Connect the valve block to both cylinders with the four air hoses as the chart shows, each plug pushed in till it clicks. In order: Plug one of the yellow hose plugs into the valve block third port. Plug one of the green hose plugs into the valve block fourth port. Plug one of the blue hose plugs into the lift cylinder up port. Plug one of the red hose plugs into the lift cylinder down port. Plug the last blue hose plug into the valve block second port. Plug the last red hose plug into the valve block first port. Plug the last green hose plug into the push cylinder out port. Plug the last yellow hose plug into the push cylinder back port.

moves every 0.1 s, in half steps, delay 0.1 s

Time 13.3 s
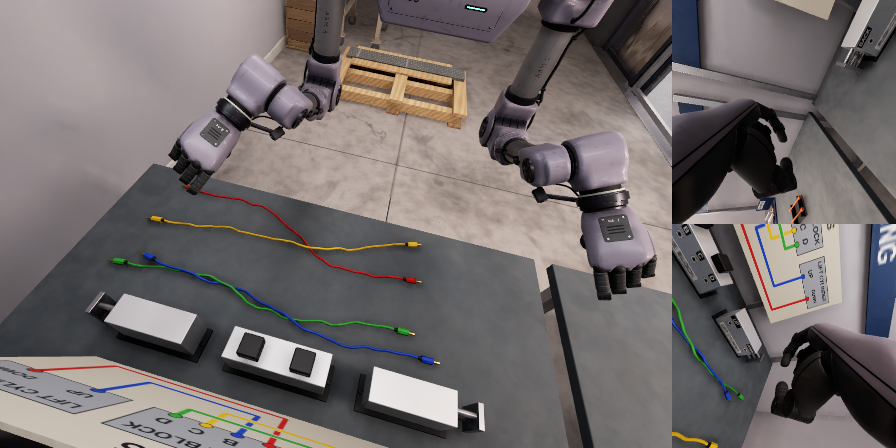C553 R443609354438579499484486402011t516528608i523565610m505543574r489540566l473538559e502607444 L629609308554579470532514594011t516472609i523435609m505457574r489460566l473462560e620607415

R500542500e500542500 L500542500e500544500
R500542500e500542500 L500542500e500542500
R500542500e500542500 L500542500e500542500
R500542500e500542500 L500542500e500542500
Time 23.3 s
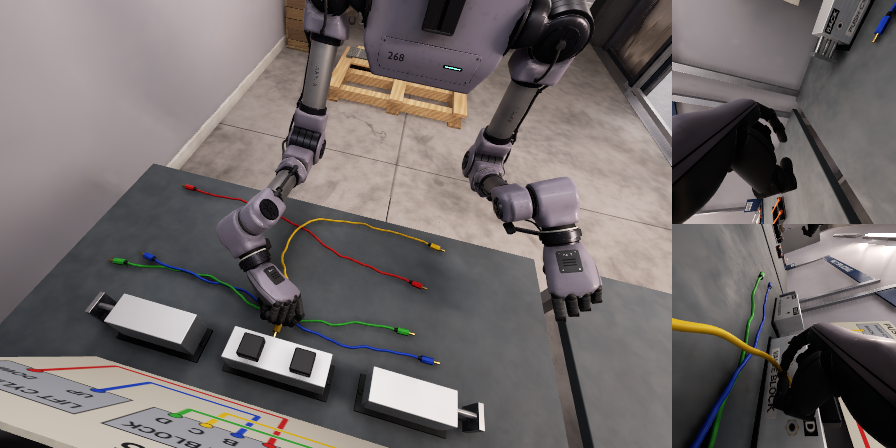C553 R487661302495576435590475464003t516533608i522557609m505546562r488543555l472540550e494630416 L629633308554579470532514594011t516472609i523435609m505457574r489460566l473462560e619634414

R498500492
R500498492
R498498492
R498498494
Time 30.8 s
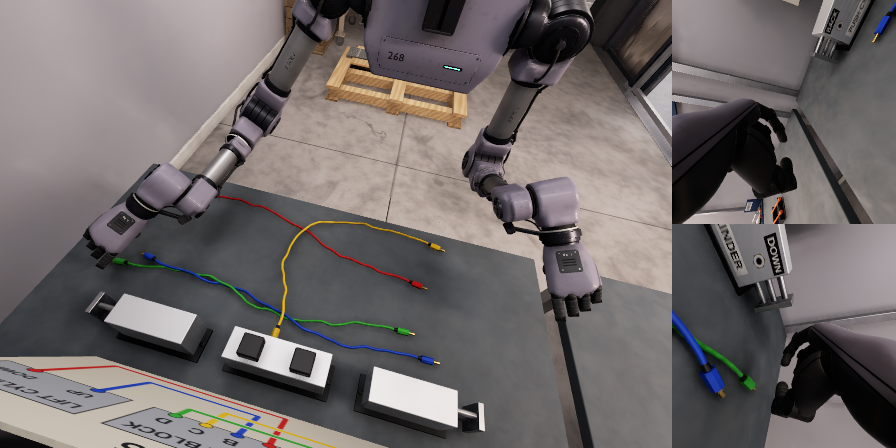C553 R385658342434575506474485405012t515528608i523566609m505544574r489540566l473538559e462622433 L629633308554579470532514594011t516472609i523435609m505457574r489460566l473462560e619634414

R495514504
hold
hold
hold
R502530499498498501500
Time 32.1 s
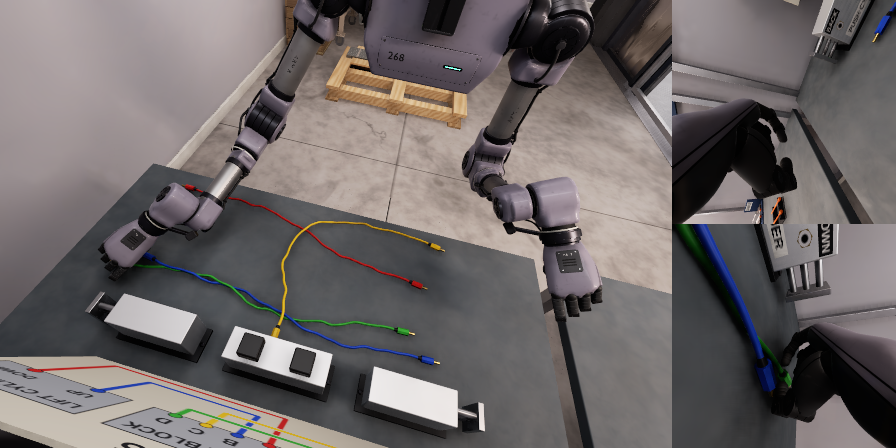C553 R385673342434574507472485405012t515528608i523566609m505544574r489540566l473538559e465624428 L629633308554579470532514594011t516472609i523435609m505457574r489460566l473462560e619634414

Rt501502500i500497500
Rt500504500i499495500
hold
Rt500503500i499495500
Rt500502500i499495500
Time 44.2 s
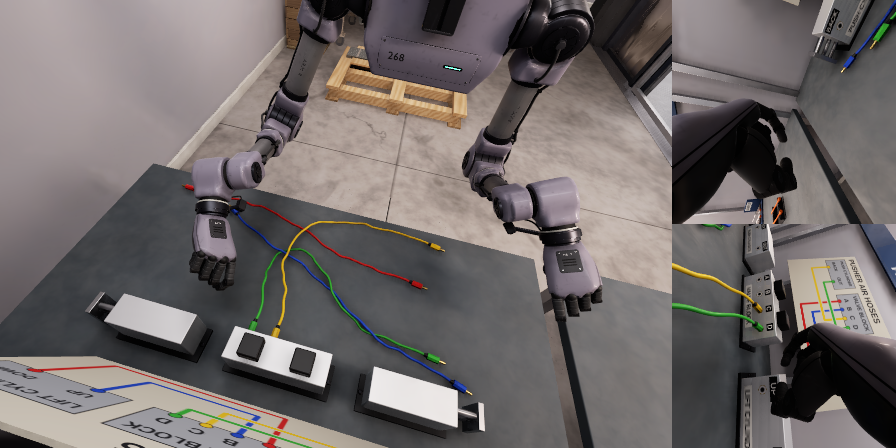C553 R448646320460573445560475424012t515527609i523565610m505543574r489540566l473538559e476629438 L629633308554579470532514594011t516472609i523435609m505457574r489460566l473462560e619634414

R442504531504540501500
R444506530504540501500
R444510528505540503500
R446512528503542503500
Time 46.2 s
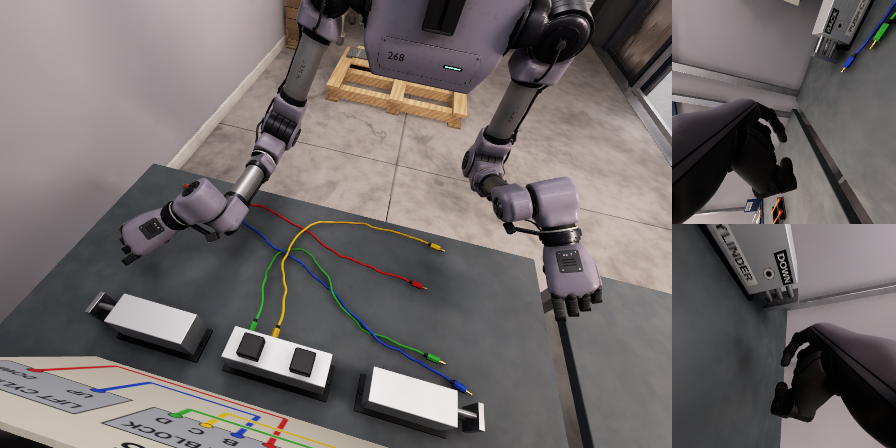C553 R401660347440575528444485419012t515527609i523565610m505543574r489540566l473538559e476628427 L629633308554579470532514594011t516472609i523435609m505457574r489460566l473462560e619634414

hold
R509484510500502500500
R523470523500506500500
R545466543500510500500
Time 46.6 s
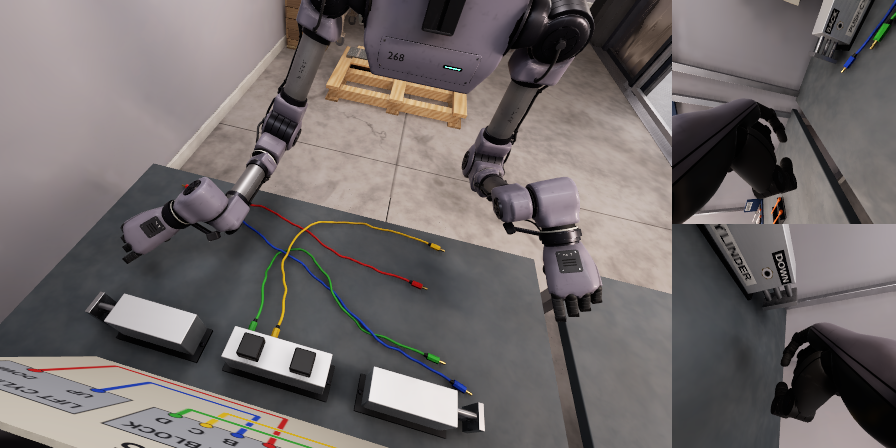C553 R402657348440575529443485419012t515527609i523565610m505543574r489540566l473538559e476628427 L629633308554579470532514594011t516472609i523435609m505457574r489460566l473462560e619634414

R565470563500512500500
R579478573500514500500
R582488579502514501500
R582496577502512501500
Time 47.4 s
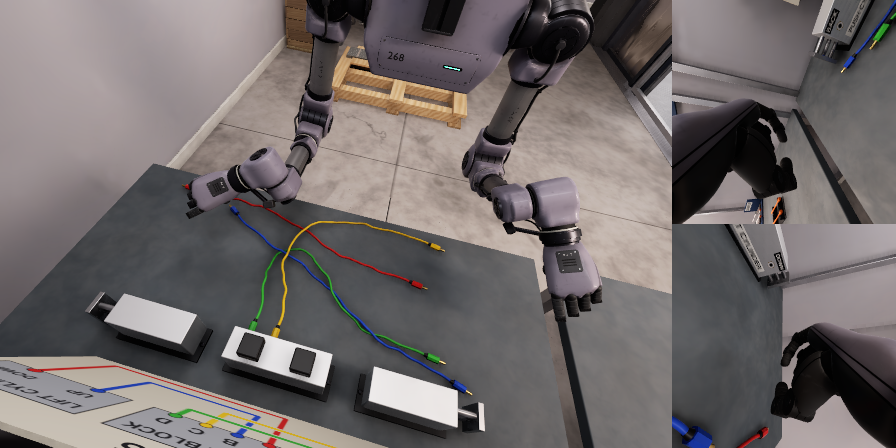C553 R433653377445574538430484430012t515527609i523565610m505543574r489540566l473538559e499634450 L629633308554579470532514594011t516472609i523435609m505457574r489460566l473462560e619634414

R550530546502510499500
R530532527
R516530514500504500500
R506518507
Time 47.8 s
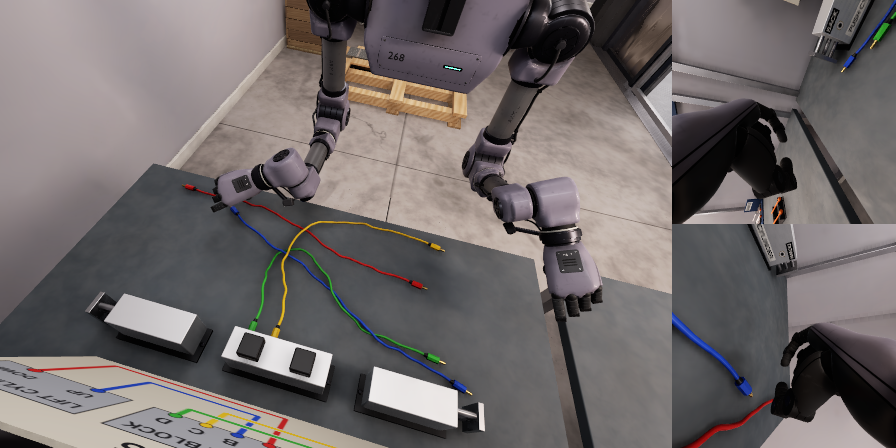C553 R442659386447574541426485434012t515527609i523565610m505543574r489540566l473538559e512632458 L629633308554579470532514594011t516472609i523435609m505457574r489460566l473462560e619634414

hold
hold
hold
R504518501500508500500
R509536504502516499500
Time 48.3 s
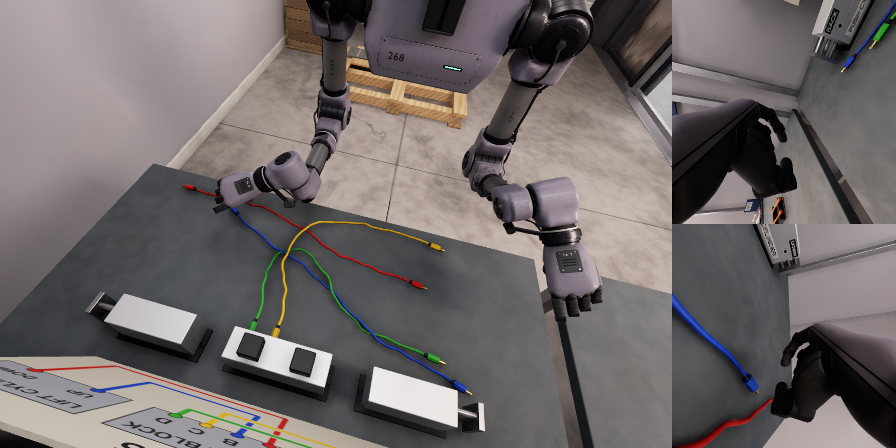C553 R443660387448574542426484435012t515527609i523565610m505543574r489540566l473538559e513632458 L629633308554579470532514594011t516472609i523435609m505457574r489460566l473462560e619634414

R509546504502516499500
R505544503500512500500
R502534501
R502526501499502498500
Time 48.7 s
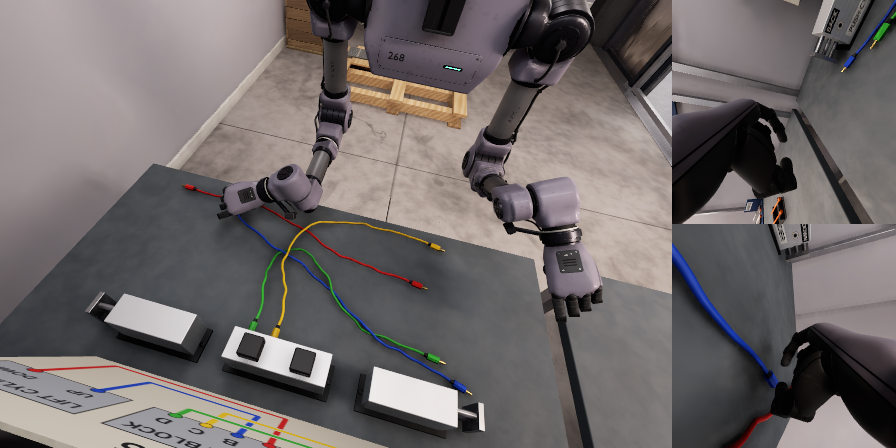C553 R444669387452574548419485443012t515527609i523565610m505543574r489540566l473538559e514633455 L629633308554579470532514594011t516472609i523435609m505457574r489460566l473462560e619634414

R502516501
R500510500
hold
hold
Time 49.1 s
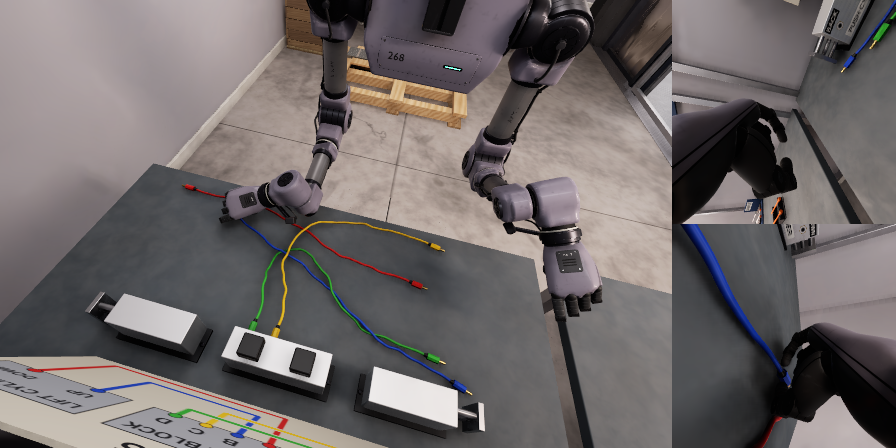C553 R445673388453574548419485444012t515527609i523565610m505543574r489540566l473538559e514633455 L629633308554579470532514594011t516472609i523435609m505457574r489460566l473462560e619634414

hold
Rt501503500i500496500
Rt500504500i499495500
hold
Rt500503500i499495500
Rt500502500i499495500
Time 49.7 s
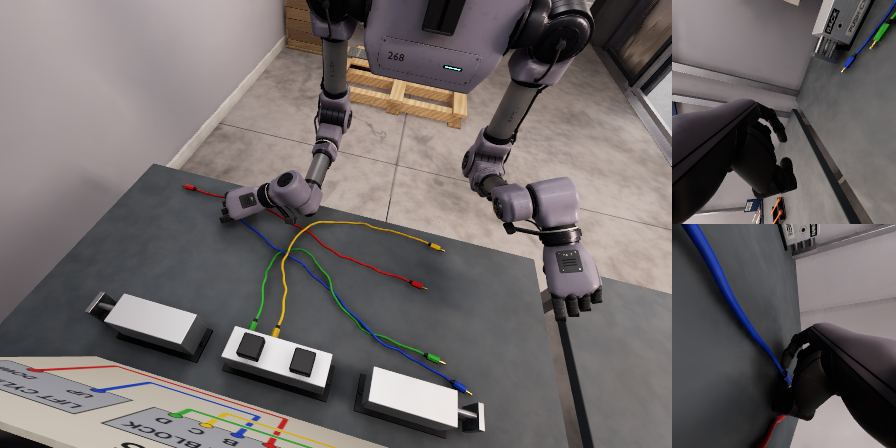C553 R445673387453575548419485444007t515531609i522561610m505543574r489540566l473538559e513633455 L629633308554579470532514594011t516472609i523435609m505457574r489460566l473462560e619634414

Rt500502500i499495500
Rt500498500i500499500
Rt501505497i500495497m500500499r500500499l500500499
R501502502t502512494i499490493m500500497r500500497l500500498
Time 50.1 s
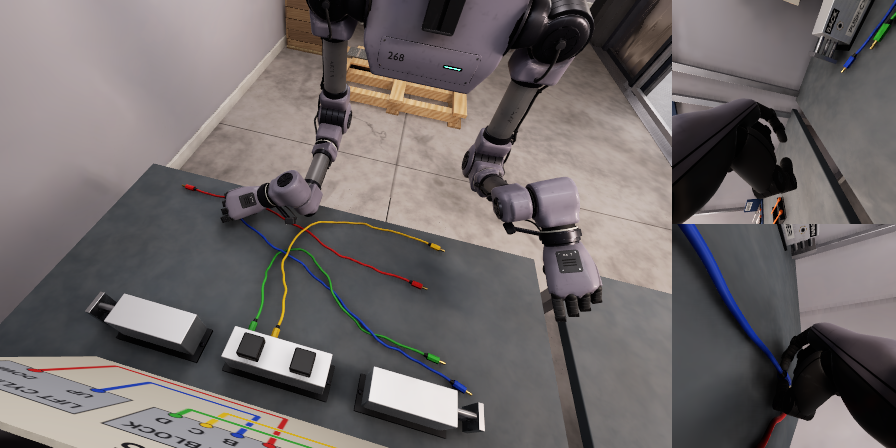C553 R445673387453574548419485444004t515532609i522557610m505543574r489540566l473538559e513633455 L629633308554579470532514594011t516472609i523435609m505457574r489460566l473462560e619634414

Rt503517492i499486491
Rt501510496i499491495m500500497r500500497l500500497
Rt501505498i499495497m500500497r500500497
R500498500m500500497l500500498
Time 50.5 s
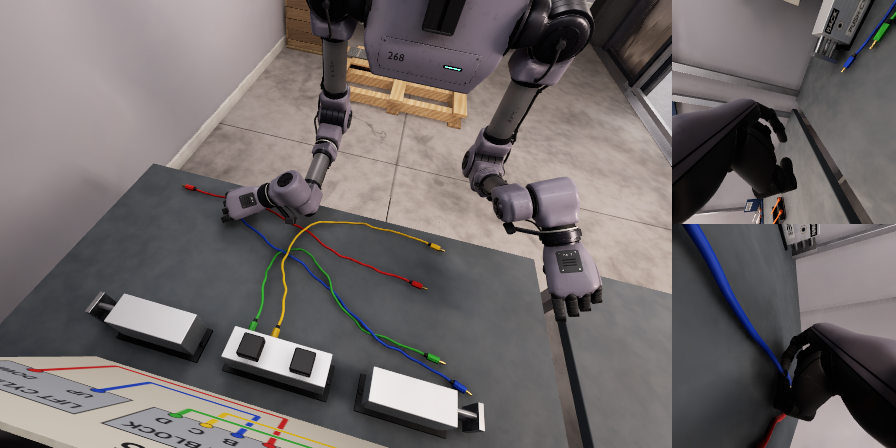C553 R445673388453575548419485444002t515533608i522557609m505543571r489540563l473538557e513633455 L629633308554579470532514594011t516472609i523435609m505457574r489460566l473462560e619634414

R500488500t502505498m500500497r500500497l500500498
R499472496m500500497r500501497l500500498
R499456490500492500500t502507498i500493497m500500497l500501498
R501442481500482500500
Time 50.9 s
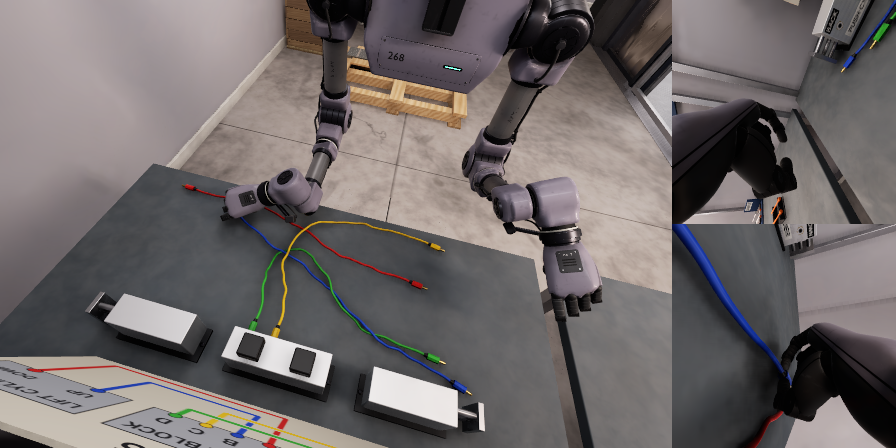C553 R445670387453575548419485443002t515533608i522557609m505544567r488541559l473538554e514633455 L629633308554579470532514594011t516472609i523435609m505457574r489460566l473462560e619634414

R502440470500472500500m500500497r500501498l500501498
R501444460498466499500t501508497i499492496m500501498l500501498
R500452454498462499500t501510496i499490494m500501498
R500460454498462499500t502511495i499489493m500501499r500501499l500501499
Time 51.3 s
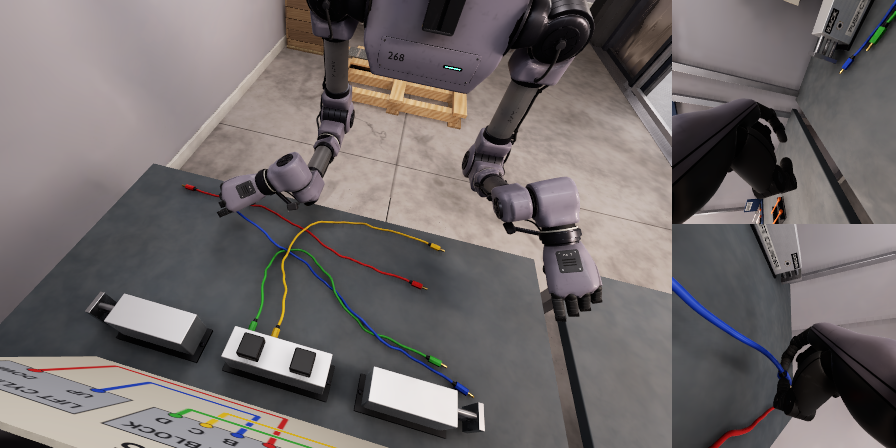C553 R445658381446575538430486430002t515533608i522557610m505544564r488542557l473539552e515632455 L629633308554579470532514594011t516472609i523435609m505457574r489460566l473462560e619634414

R500470454498462501500t503513494i499487492l500501499
R501476452496462499500t504514493i499486491
R501482452496462499500t504516493i499485490
R500484454498462499500
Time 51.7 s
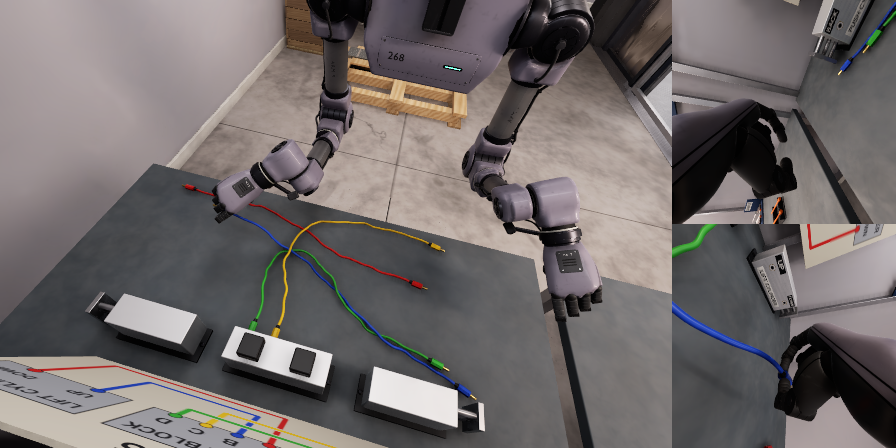C553 R444651369438576518456484412002t514533608i522556610m505545563r488543556l472540551e513633455 L629633308554579470532514594011t516472609i523435609m505457574r489460566l473462560e619634414

R500488456498464499500
R500490454498462499500
R500494456498464499500
R500496456497462497500
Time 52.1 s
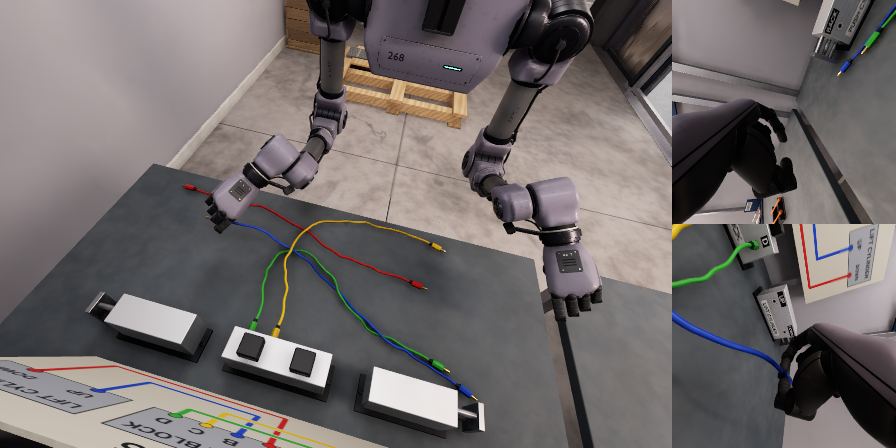C553 R444649360435576502477484404002t514534608i522557610m505545563r488543556l472540550e509633455 L629633308554579470532514594011t516472609i523435609m505457574r489460566l473462560e619634414

R498498457497462497500
R499500459498462499500
R499502461498462499500
R500504463497462497500
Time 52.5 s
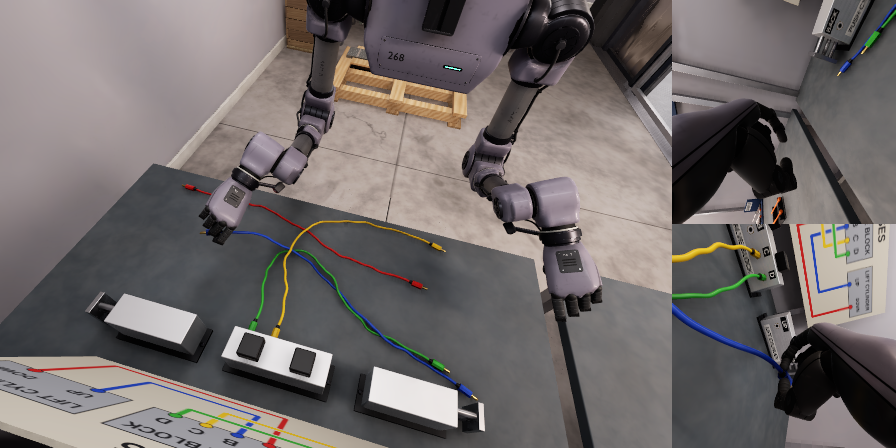C553 R444648350438577484504482402002t514534608i522557610m505545563r488543556l472540550e499633455 L629633308554579470532514594011t516472609i523435609m505457574r489460566l473462560e619634414

R498506463497464497500
R498506463498462499500
R498508465498462499500
R499510467497462497500
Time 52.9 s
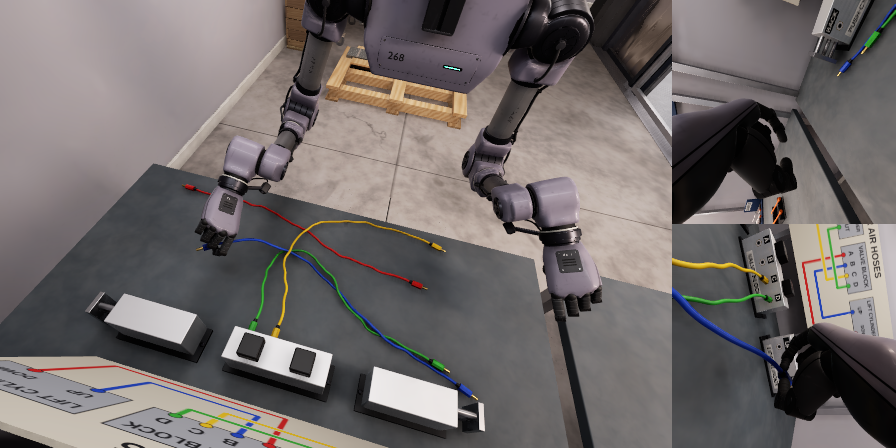C553 R444649341446577466531481407002t514534608i522557610m505545563r488543556l472540550e486631455 L629633308554579470532514594011t516472609i523435609m505457574r489460566l473462560e619634414

R499512467499462496500
R498514469499464498500
R498514471498462499500
R499516473497462497500
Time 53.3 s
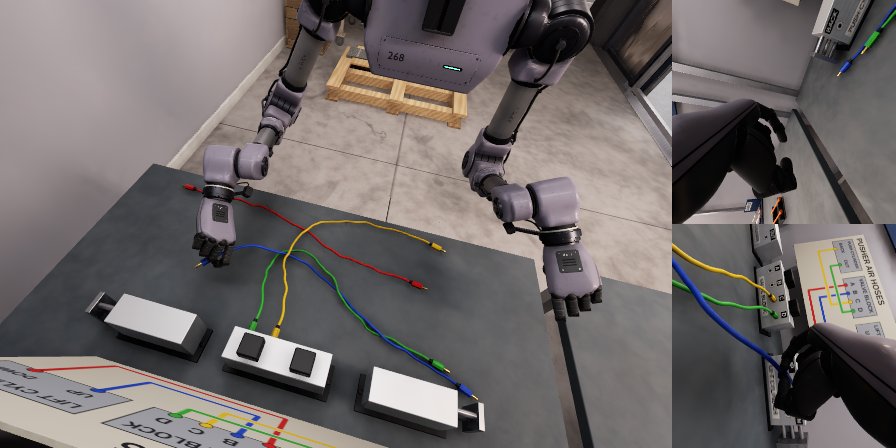C553 R445652334458577452554479419002t514534608i522557610m505545563r488543556l472540550e473627452 L629633308554579470532514594011t516472609i523435609m505457574r489460566l473462560e619634414

R497516474499462496500
R496516472499462498500i499484489
R497518474499462498500
R497518476499462496500
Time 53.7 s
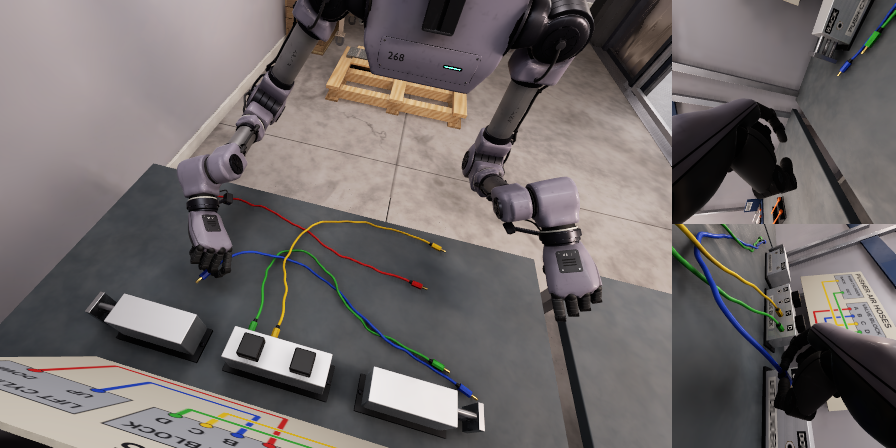C553 R445655327473576441574478437002t514534608i522557610m505545563r488543556l472540550e462622447 L629633308554579470532514594011t516472609i523435609m505457574r489460566l473462560e619634414

R495518476499462496500
R495518474499464498500
R495518466499476498500
R493518460499488498500
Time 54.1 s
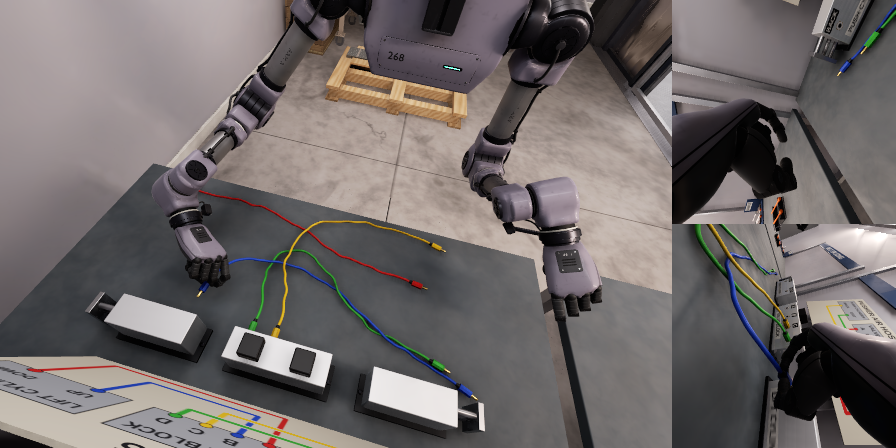C553 R445659322491576435588476459002t514534608i522557610m505545563r488543556l472540550e457619435 L629633308554579470532514594011t516472609i523435609m505457574r489460566l473462560e619634414

R495512466t504513493i499485490
R496506478t504511495i499487492
R497502490t503510495i499488492
Rt502506498i499492495
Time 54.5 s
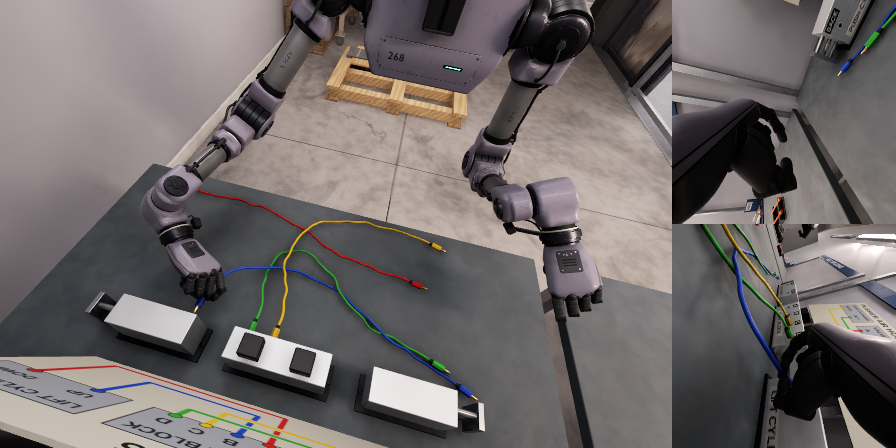C553 R444661315495575435590475464002t515534608i522557610m505545563r488543556l472540550e458619425 L629633308554579470532514594011t516472609i523435609m505457574r489460566l473462560e619634414

hold
hold
hold
hold
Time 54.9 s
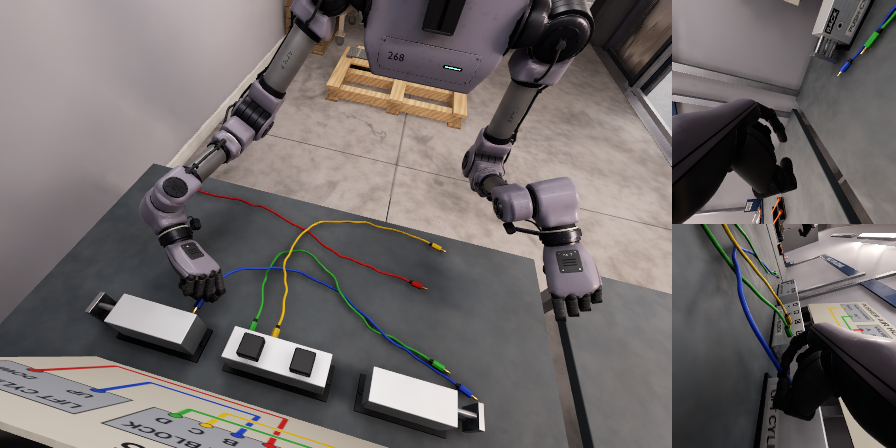C553 R444661315495576435590475464003t516533608i522556610m505545563r488543556l472540550e458619424 L629633308554579470532514594011t516472609i523435609m505457574r489460566l473462560e619634414

hold
hold
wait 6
Rt501508497i499491495
R499498498t501509496i499490494
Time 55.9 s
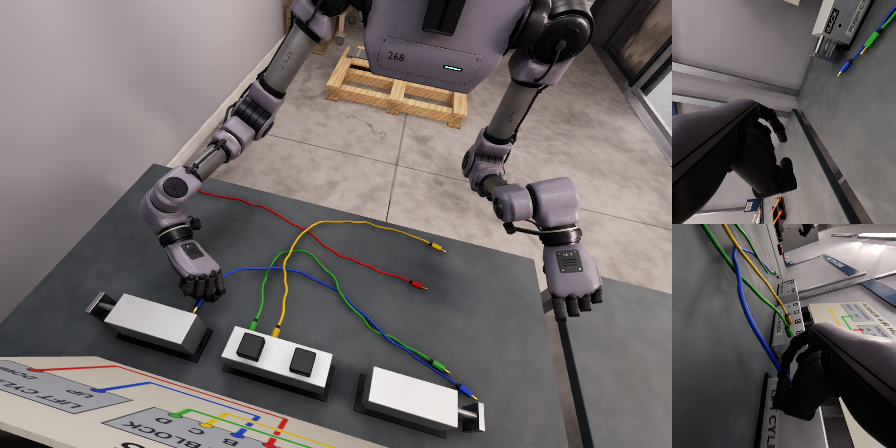C553 R444661315495576435590475464003t516533608i522556609m505545563r488543556l472540550e458619424 L629633308554579470532514594011t516472609i523435609m505457574r489460566l473462560e619634414

R499496496
R498496494
R498496492
R498498492
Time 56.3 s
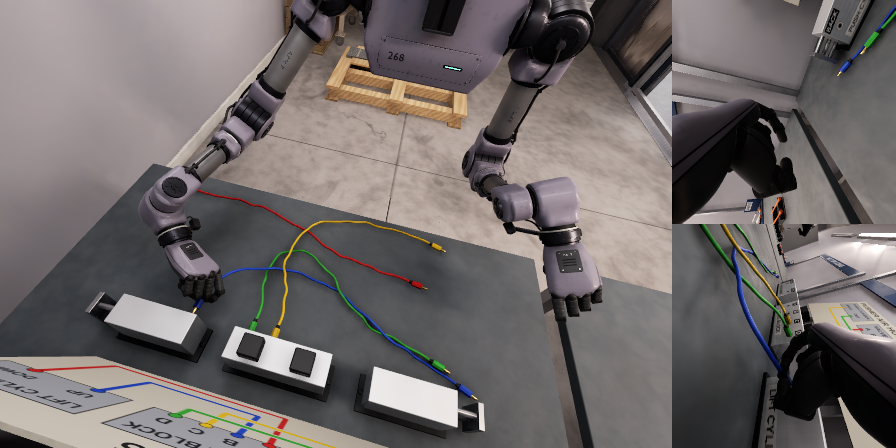C553 R444661314495576435590475464002t515533608i522556609m505545563r488543556l472540550e458619423 L629633308554579470532514594011t516472609i523435609m505457574r489460566l473462560e619634414

R498498492
R498498494
R498498494
R498498492
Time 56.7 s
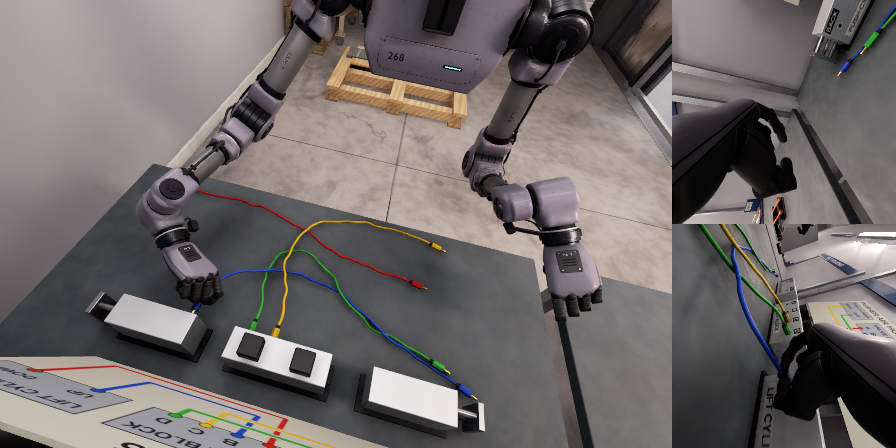C553 R443660312495576435590475464002t515533608i522556609m505545563r488543556l472540550e458618422 L629633308554579470532514594011t516472609i523435609m505457574r489460566l473462560e619634414

R497498490t502510496i499489493
Rt502512495i499487492
R498496492t502515494i499486491
Rt503517492i499484489
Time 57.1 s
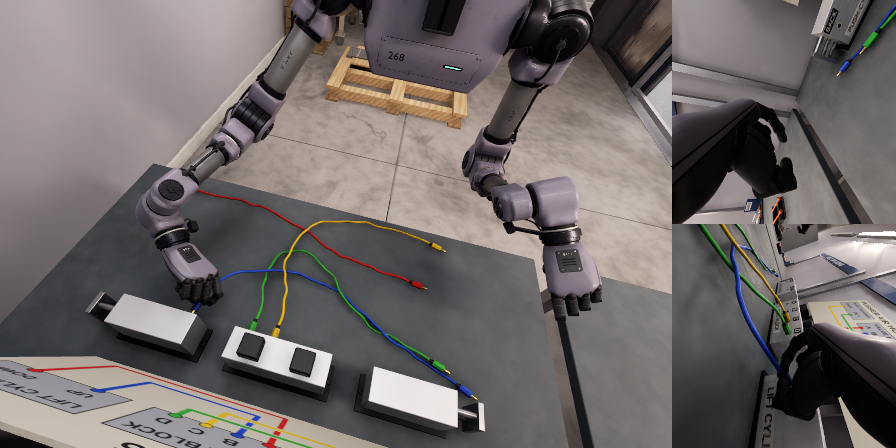C553 R443661312495576435590475464002t516533608i522556609m505545563r488543556l472540550e459618421 L629633308554579470532514594011t516472609i523435609m505457574r489460566l473462560e619634414

R497496490t503519491i499482488
Rt503520490i499481486
hold
hold
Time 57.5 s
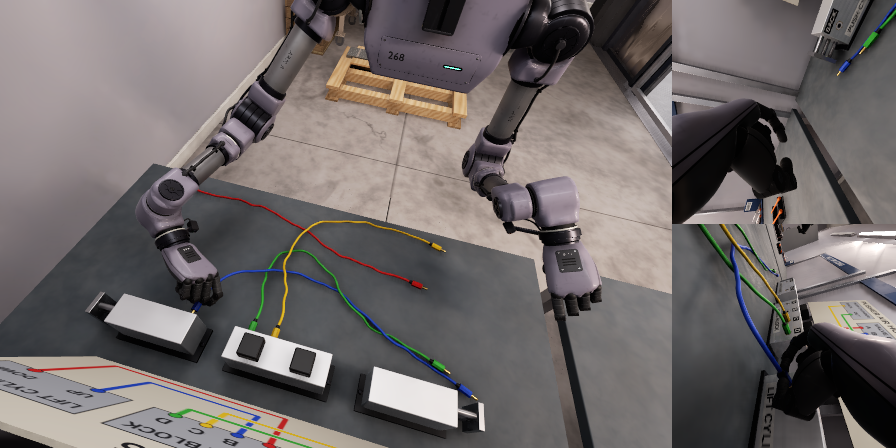C553 R443661312495576435590475464002t516533608i522556609m505545563r488543556l472540550e459618421 L629633308554579470532514594011t516472609i523435609m505457574r489460566l473462560e619634414

R496496493
R493496498
R491496498
R493500498
R496504495
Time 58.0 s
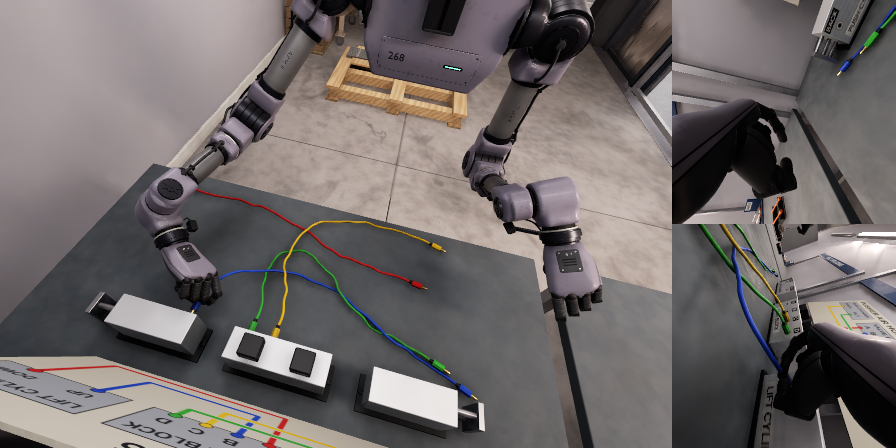C553 R443660312495576435590475464002t515533608i522556609m505545563r488543556l472540550e458618421 L629633308554579470532514594011t516472609i523435609m505457574r489460566l473462560e619634414

R502502493
R508500492
R510498493
R510496493
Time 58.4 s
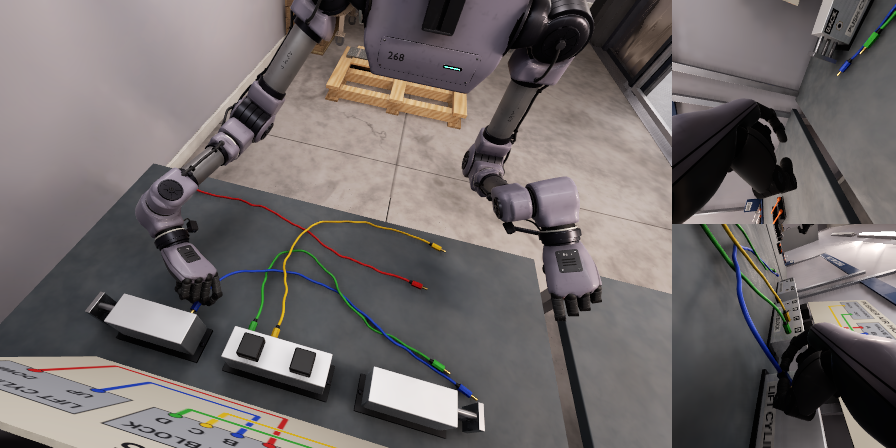C553 R443661312495576435590475464002t515533608i522556609m505545563r488543556l472540550e459618421 L629633308554579470532514594011t516472609i523435609m505457574r489460566l473462560e619634414

R505494496t504519491i499482487
R501494498t503520490i499482486
R496496499t503521489i499481485
R494498500
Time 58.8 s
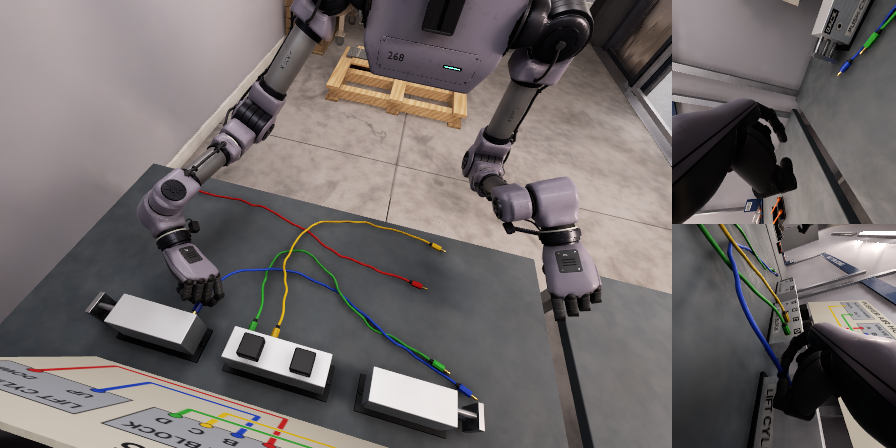C553 R444660312494576435590475463002t516533608i522556609m505545563r488543556l472540550e459619421 L629633308554579470532514594011t516472609i523435609m505457574r489460566l473462560e619634414

hold
hold
hold
R497500497494500502500t504522488i498480484
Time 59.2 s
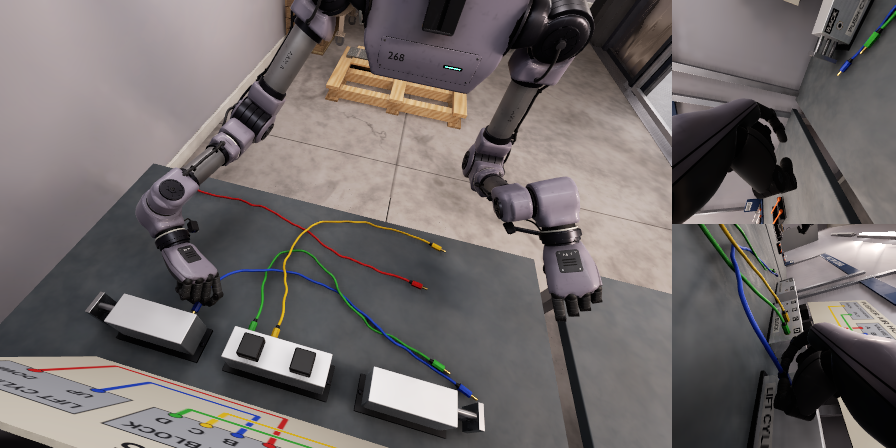C553 R443660312495576435590475464002t515533608i522556609m505545563r488543556l472540550e459618421 L629633308554579470532514594011t516472609i523435609m505457574r489460566l473462560e619634414

R496500495490500503500t504523487i498479483
R496502495488502503500t505523487
R496500495490502503500
R495498491494502502500
